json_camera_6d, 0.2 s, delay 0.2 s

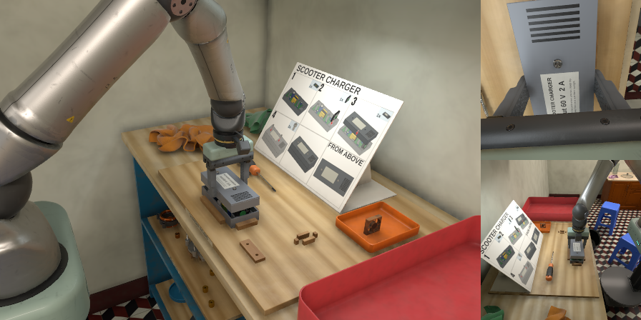R -28 66 1015, 0 89 45, -88 21 -43, 74. Camera 1391, 1 -89 -45
{"arm": {"position": [-0.028, 0.066, 1.015], "rotation": [0.479, 0.400, -0.781, -0.878, 0.214, -0.429], "gripper": 0.074}}

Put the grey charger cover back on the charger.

{"arm": {"position": [-0.029, 0.078, 1.021], "rotation": [0.479, 0.400, -0.782, -0.878, 0.213, -0.429], "gripper": 0.064}}
